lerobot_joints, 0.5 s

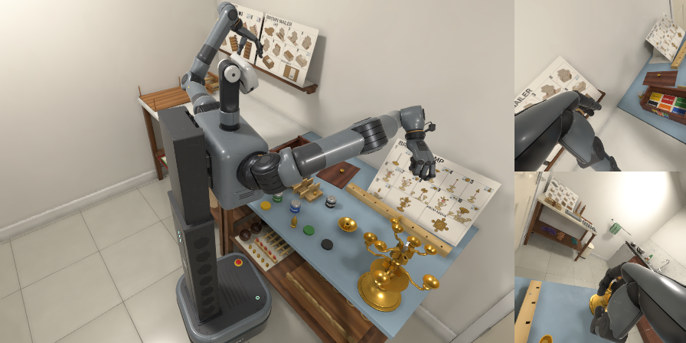R joints 111 45 -120 66 101 -108 139, 644 -339 307, -7 -14 -99, -36 -92 16, 7, tips 18 30 108, 25 63 109, 6 43 75, -13 41 67. L joints 2 88 52 94 97 -107 -4, 399 549 496, 1 0 -100, -98 20 -1, 96, tips 17 13 122, 29 -106 123, 6 -107 125, -18 -107 121. Torso joints 635. Base. Camera -283 -759 966, 39 67 -63, 88 -47 5
{"right_j1.pos": 111.2, "right_j2.pos": 45.4, "right_j3.pos": -119.7, "right_j4.pos": 66.3, "right_j5.pos": 100.9, "right_j6.pos": -108.3, "right_j7.pos": 138.6, "right_grip.pos": 7, "right_thumb_x.pos": 17.6, "right_thumb_y.pos": 29.8, "right_thumb_z.pos": 107.6, "right_index_x.pos": 25.4, "right_index_y.pos": 63.4, "right_index_z.pos": 109.1, "right_middle_x.pos": 5.6, "right_middle_y.pos": 43.3, "right_middle_z.pos": 74.6, "right_ring_x.pos": -13.1, "right_ring_y.pos": 40.6, "right_ring_z.pos": 66.9, "left_j1.pos": 2.4, "left_j2.pos": 88.3, "left_j3.pos": 52.3, "left_j4.pos": 93.8, "left_j5.pos": 96.6, "left_j6.pos": -107.5, "left_j7.pos": -3.9, "left_grip.pos": 100, "left_thumb_x.pos": 16.9, "left_thumb_y.pos": 12.7, "left_thumb_z.pos": 121.9, "left_index_x.pos": 29.1, "left_index_y.pos": -106.0, "left_index_z.pos": 123.5, "left_middle_x.pos": 5.6, "left_middle_y.pos": -106.9, "left_middle_z.pos": 124.6, "left_ring_x.pos": -18.0, "left_ring_y.pos": -107.0, "left_ring_z.pos": 121.0, "t1.pos": 634.8, "forward.pos": 0.0, "left.pos": 0.0, "turn_left.pos": 0.0}

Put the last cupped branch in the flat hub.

{"right_j1.pos": 103.2, "right_j2.pos": 48.1, "right_j3.pos": -120.7, "right_j4.pos": 73.1, "right_j5.pos": 93.1, "right_j6.pos": -89.1, "right_j7.pos": 136.5, "right_grip.pos": 7, "right_thumb_x.pos": 17.7, "right_thumb_y.pos": 29.3, "right_thumb_z.pos": 107.3, "right_index_x.pos": 25.4, "right_index_y.pos": 63.4, "right_index_z.pos": 109.1, "right_middle_x.pos": 5.6, "right_middle_y.pos": 43.3, "right_middle_z.pos": 74.7, "right_ring_x.pos": -13.2, "right_ring_y.pos": 40.6, "right_ring_z.pos": 66.5, "left_j1.pos": 2.5, "left_j2.pos": 88.4, "left_j3.pos": 52.2, "left_j4.pos": 93.6, "left_j5.pos": 96.6, "left_j6.pos": -107.4, "left_j7.pos": -4.0, "left_grip.pos": 100, "left_thumb_x.pos": 16.9, "left_thumb_y.pos": 12.6, "left_thumb_z.pos": 122.0, "left_index_x.pos": 29.1, "left_index_y.pos": -106.0, "left_index_z.pos": 123.5, "left_middle_x.pos": 5.6, "left_middle_y.pos": -106.9, "left_middle_z.pos": 124.6, "left_ring_x.pos": -18.0, "left_ring_y.pos": -107.0, "left_ring_z.pos": 121.0, "t1.pos": 634.5, "forward.pos": -0.1, "left.pos": 0.0, "turn_left.pos": 0.0}
